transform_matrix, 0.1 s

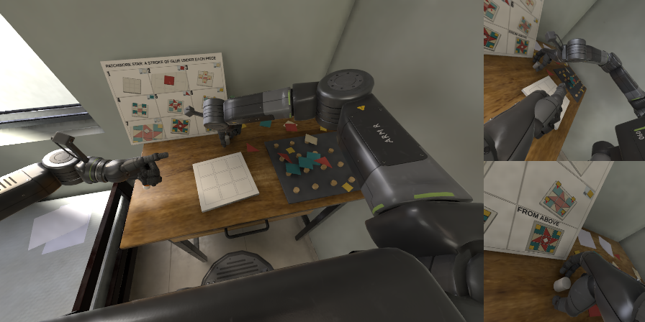R 551 -36 1000, -1 4 -100, 88 -48 -2, 44, tips 15 17 124, 24 76 125, 6 75 125, -10 41 62, -22 40 56. L 307 159 1109, -71 -69 -17, -71 67 21, 0, tips 54 -100 78, 23 -47 56, 6 -38 56, -11 -36 54, -29 -43 66. Base. Head -10 52. Camera 66 -11 1474, 60 -11 -79, -17 -98 0
right matrix: 0.479 0.878 -0.006 0.551 0.877 -0.479 0.035 -0.036 0.028 -0.023 -0.999 1.000; gripper: 0.044; thumb: 0.015 0.017 0.124; index: 0.024 0.076 0.125; middle: 0.006 0.075 0.125; ring: -0.010 0.041 0.062; little: -0.022 0.040 0.056
left matrix: 0.028 -0.708 -0.705 0.307 -0.268 0.675 -0.688 0.159 0.963 0.208 -0.171 1.109; gripper: 0.000; thumb: 0.054 -0.100 0.078; index: 0.023 -0.047 0.056; middle: 0.006 -0.038 0.056; ring: -0.011 -0.036 0.054; little: -0.029 -0.043 0.066
base: 0.000 0.000 0.000
head: -0.176 0.908

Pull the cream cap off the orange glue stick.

right matrix: 0.480 0.878 -0.006 0.551 0.877 -0.479 0.035 -0.036 0.028 -0.022 -0.999 1.001; middle: 0.006 0.076 0.126; ring: -0.010 0.041 0.064; little: -0.022 0.040 0.058
left matrix: 0.027 -0.708 -0.705 0.308 -0.268 0.674 -0.688 0.159 0.963 0.208 -0.171 1.109; index: 0.023 -0.049 0.055; middle: 0.005 -0.041 0.054; ring: -0.012 -0.038 0.052; little: -0.029 -0.044 0.064
head: -0.174 0.905
